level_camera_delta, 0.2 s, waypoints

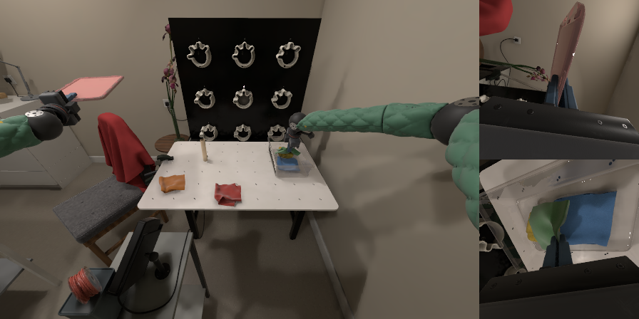R 286 545 835, 3 95 31, 2 31 -95, 3. L -637 207 678, -22 -11 97, 2 -99 -11, 6. Base. Head 2 36. Camera 643, 0 60 80, 100 0 0

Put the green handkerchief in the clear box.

R501524467490500501499 L500499500500500500499 B500500500 E500500
